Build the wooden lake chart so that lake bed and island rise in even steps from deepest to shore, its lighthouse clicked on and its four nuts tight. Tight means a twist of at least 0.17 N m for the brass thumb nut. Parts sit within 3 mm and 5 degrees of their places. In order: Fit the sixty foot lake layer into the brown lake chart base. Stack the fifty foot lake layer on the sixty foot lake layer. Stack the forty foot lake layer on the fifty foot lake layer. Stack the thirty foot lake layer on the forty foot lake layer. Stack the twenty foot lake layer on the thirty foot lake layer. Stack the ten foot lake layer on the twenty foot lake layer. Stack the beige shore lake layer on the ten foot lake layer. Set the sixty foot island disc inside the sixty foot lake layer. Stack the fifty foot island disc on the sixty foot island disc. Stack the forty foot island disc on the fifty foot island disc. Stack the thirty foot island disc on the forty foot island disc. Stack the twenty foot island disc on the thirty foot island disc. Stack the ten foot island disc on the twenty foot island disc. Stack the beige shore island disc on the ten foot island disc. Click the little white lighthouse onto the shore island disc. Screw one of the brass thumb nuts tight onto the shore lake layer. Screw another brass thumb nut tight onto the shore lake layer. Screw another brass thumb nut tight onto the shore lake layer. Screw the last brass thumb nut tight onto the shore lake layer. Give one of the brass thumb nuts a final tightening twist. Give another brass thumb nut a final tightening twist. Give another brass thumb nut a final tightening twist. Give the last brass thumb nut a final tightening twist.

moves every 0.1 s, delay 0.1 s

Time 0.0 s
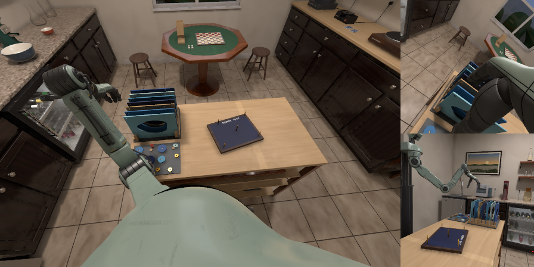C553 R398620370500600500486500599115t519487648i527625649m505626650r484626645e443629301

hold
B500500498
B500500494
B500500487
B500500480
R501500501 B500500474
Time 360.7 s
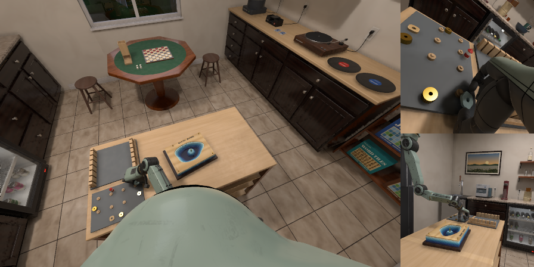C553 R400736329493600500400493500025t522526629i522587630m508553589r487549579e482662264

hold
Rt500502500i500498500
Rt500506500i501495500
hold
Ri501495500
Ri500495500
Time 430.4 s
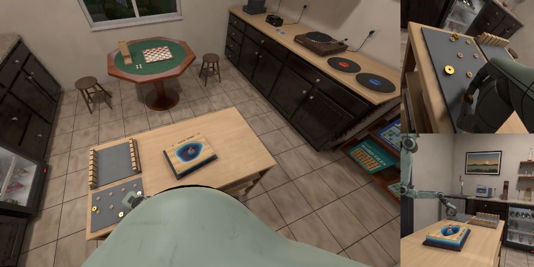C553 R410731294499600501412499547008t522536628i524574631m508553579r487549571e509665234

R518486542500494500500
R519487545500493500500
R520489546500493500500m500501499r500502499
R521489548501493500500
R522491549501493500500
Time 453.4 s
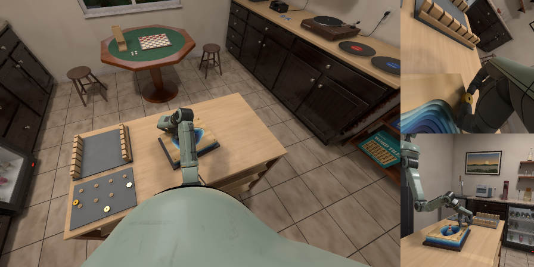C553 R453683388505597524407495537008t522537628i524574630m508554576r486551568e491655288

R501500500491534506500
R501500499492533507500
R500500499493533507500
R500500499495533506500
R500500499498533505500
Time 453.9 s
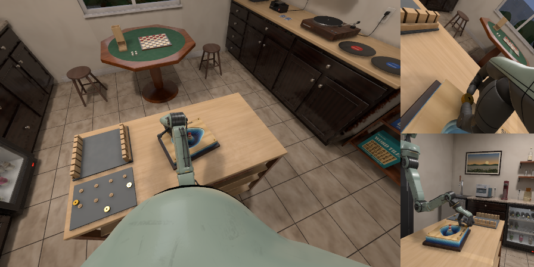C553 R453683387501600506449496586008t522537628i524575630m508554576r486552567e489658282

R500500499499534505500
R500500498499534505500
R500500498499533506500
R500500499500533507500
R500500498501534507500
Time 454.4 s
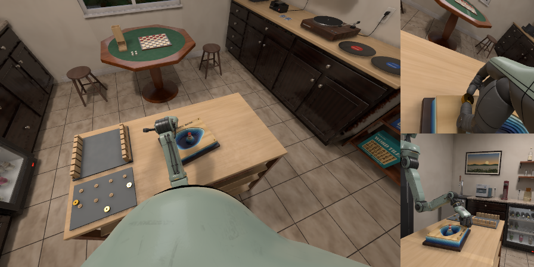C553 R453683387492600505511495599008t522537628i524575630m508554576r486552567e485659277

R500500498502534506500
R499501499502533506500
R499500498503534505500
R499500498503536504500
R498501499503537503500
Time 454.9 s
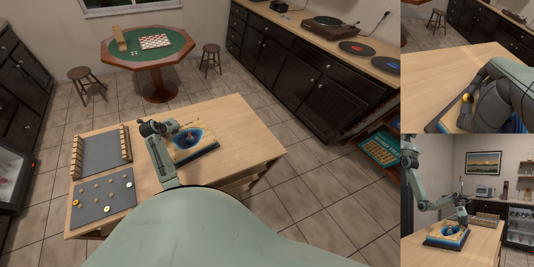C553 R453683386488598518569496572008t522537628i524575631m508554576r486552567e480658278

R498500499502537501500
R498500499500536500500
R498500500499535500500
R498500500499528500500
R499500500498519500500
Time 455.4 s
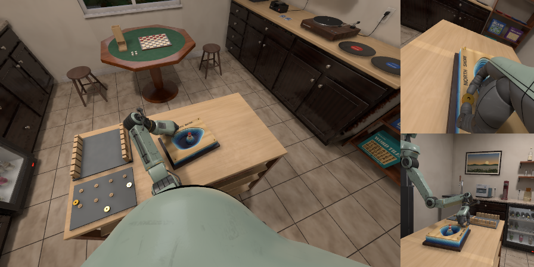C553 R453683387501597526599496513008t522537628i524575631m508554576r486552567e468649290

R500500500498510500500
hold
hold
R500499500t500504499i501495498
R500498500500499500500t500501500i500499500
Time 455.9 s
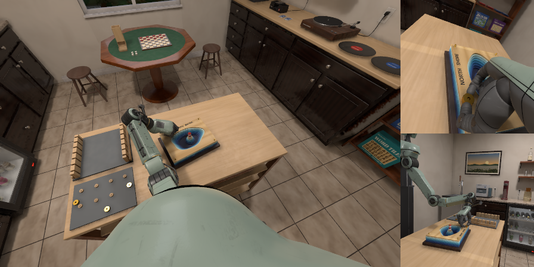C553 R453683386504597524600496500008t522537628i524575631m508554576r486552567e464644296

R501498500500498500500t500499500i500501500
R501498500500498500500
R501498500500496500500t500499499i500501499
R500498499501490500500t500499499
R501499499501480500500t500496500i499504500
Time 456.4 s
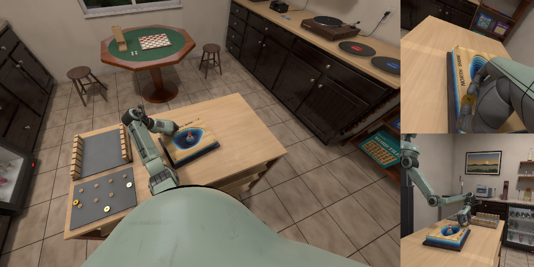C553 R453683387503597524600496506011t522535628i524576630m508554576r486552567e465645295

R501499500501471500500
R502499500500466500500t500498500i499504500m500499502r500499502
R501500500499463500500i500502500m500499507r500498506
R501500501497462498500r500497508
R501500501497463497500t500500501m500500507r500498508
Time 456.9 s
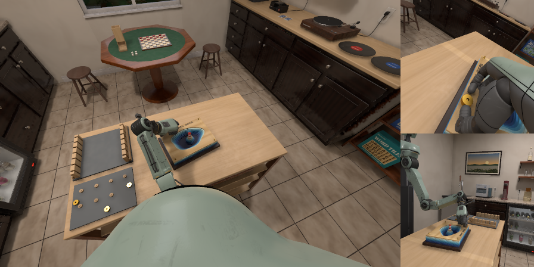C553 R453682386490597520579496561016t522532628i523581631m508552580r487550571e475655282

R501500501497465496500m500500507r500499506
R501500501497466495500m500500506
R500500502498466494500m500500504r500500502
R500500502498466493500
R500500501499467493500
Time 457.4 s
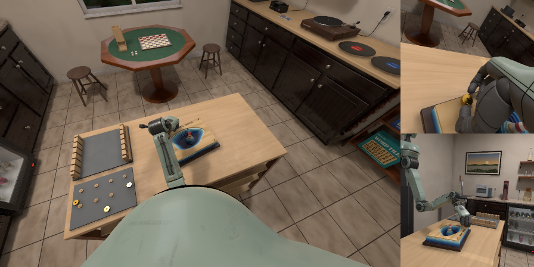C553 R453682387491599507523495597016t522531629i523581631m508552589r487548579e483659277

R500499501500467493500
R500500501501466494500
R500500501501466495500
R500500501502467496500
R499500501503467495500
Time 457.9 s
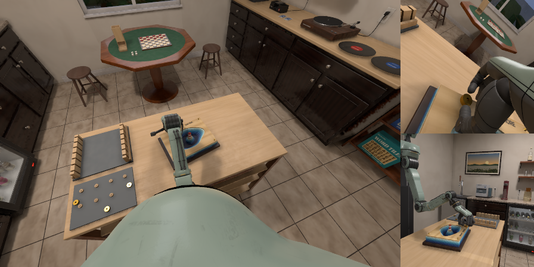C553 R453682387501600506454495589016t522531629i523581631m508552589r487548579e488658281

R499500500505466493500
R499500500507466492500
R500500500509466493500
R500500500510465494500
R500500499510465496500
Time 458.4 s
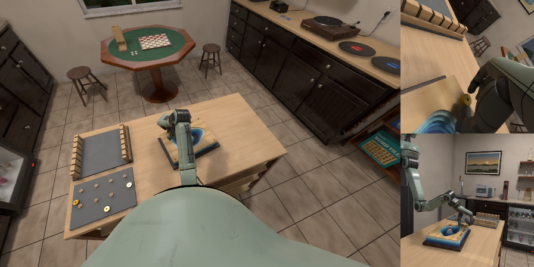C553 R453682388506598521412496547016t522531629i523581631m508552589r487548579e490656286

R500500499509464498500
R500500500508464499500
R500500501506464500500
R500500501503464500500
R500501500500465500500
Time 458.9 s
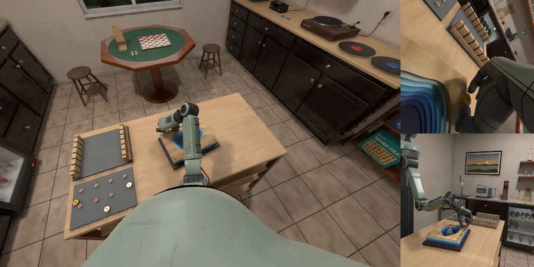C553 R452682388486593534404496473016t522531629i523581631m508552589r487548579e493649298

R500502500498468499500
R500502501496472498500
R499502501495475497500
R499501500496481497500
R500500499498488497500
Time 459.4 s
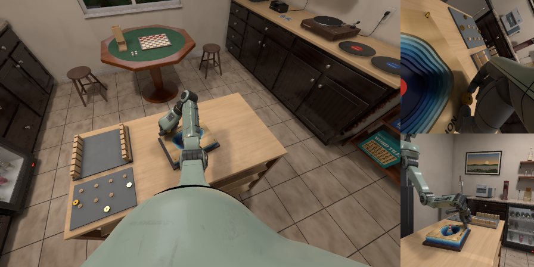C553 R451683388475595520427495432016t522531629i523581631m508552589r487548579e492637314

R500500499499494498500
hold
hold
R500500501500501500500t500501500i500499500
R500500500500502500500t500505500i500495500
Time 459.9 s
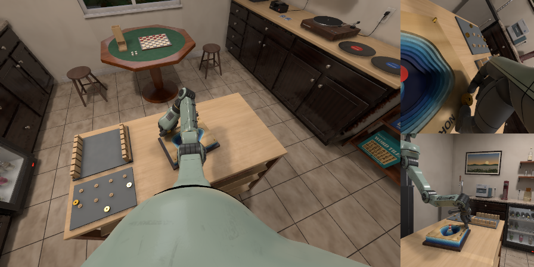C553 R451683387475595517433495426016t522531629i523581631m508552589r487548579e490632319

R500500500
Ri500495500
Rt500497500i500498500
R500500500500501500500t500500499i500498499
R500500500501503500500t501503498i501496498m500500497r500500497
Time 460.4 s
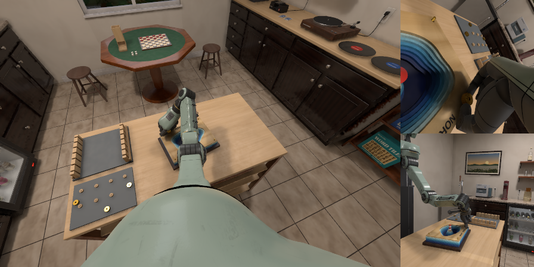C553 R451683387476595517431495427011t522534629i523576631m508552589r487548579e490632318

R500500500502507501500t501507497i501493497m500500496r500500496
R501500500503514502500i501494497
R501500500503521503500t501507497i501492497m500500496r500500497
R501499499503527503500t501507498m500500496r500500497
R501499499503530502500m500500496r500500497
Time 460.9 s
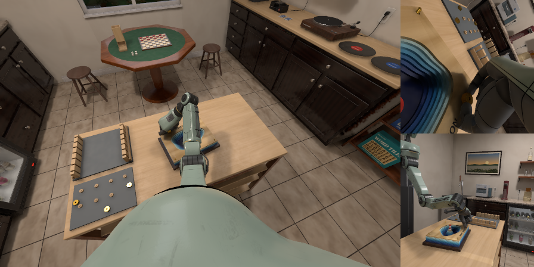C553 R452683388479594527415496447008t522537628i524574630m508552584r487548575e492640310

R501500500501533501500m500500496r500501497
R500500500499536500500m500500496r500501497
R500500500496537500500
R501500500494537501500m500501497r500501497
R501500500492536502500
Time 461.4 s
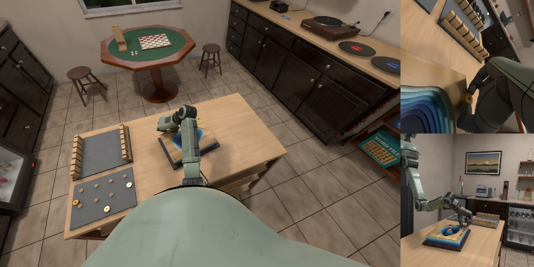C553 R453683388499595531401496510008t522537628i524574630m508552578r487549570e492653292

R501500500490535503500
R501500500490535505500m500501499r500502499
R501500500491534506500
R501500499492534507500
R501500499493534507500
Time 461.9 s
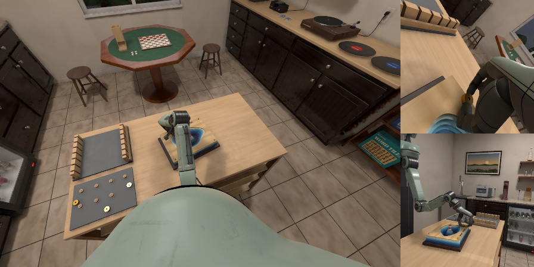C553 R453683388505599511428496570008t522537628i524574630m508554576r486552568e490657285

R501500499495533507500
R500500499498533505500
R500500498499534504500
R500500498499534505500
R500500498500534506500
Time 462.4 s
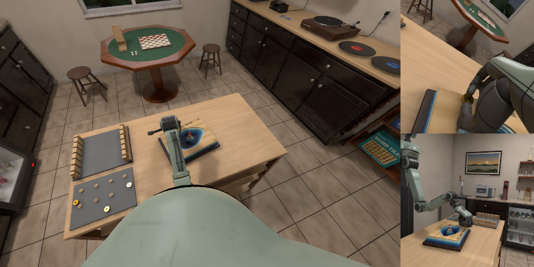C553 R453683387497600504485496599009t522537628i524574630m508554576r487552568e487659279

R500500498501533507500
R500500498501533507500
R499500498502534507500
R499501498503534506500
R499501498503534505500
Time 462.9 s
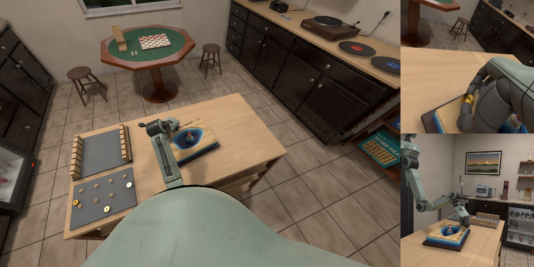C553 R453684387487598512548495588009t522537628i524574630m508554576r487552568e482659277

R498501498503535504500
R498500499503536502500
R498500499502536501500
R498500499501536500500
R498500500499535500500
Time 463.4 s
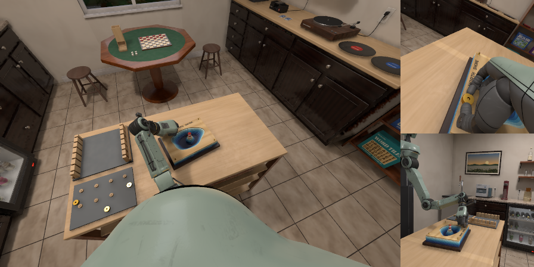C553 R453684387494597525592496539009t522536628i524574630m508554576r487552568e473654284

R498500500498529500500
R498500500498520499500
R499500500499511499500
R499500500499504500500
hold
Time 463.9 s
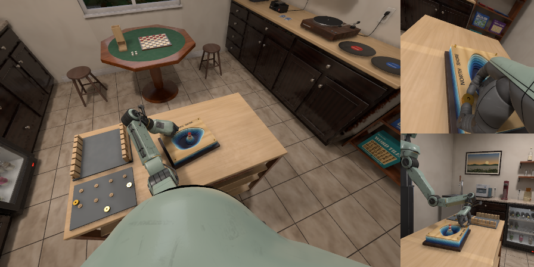C553 R453684386505597524600495500009t522536628i524574630m508554576r487552568e464645296

R500500500
hold
R500499500500499500500t501503499i501496499
R500498500t500499500i500500501
R500498500500499500500i500501500
R501498500500499500500
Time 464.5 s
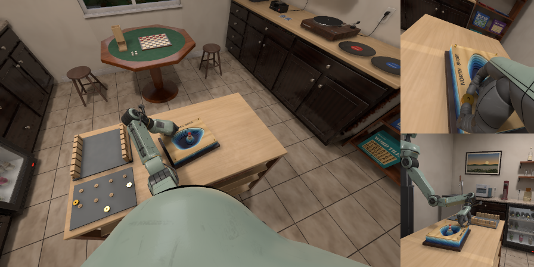C553 R453683386504597523600495501009t522536629i524575631m508554576r487552568e464644296

R501499500500497500500t500499500i500501499
R500498500501493500500t500498499i500502499
R501498500501484500500t500495500i499505500
R501498500501474500500t500496500i499504500m500500501r500500501
R502500500500467500500t500499500m500499506r500498505
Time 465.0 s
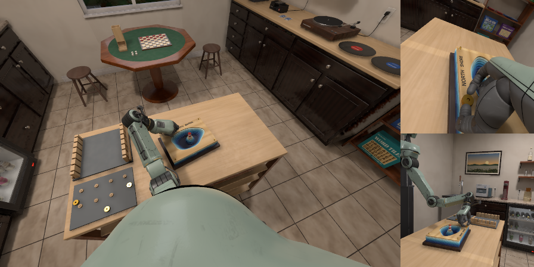C553 R453683387501597524599495514014t522533628i523578630m508554576r487552568e467648292

R501500500499464500500t500501500i500501500m500500507r500497508
R501500501498463499500m500500507r500497508
R501500501497463498500m500500507r500499506
R501500501497464496500m500499506r500500504
R501499501497466495500
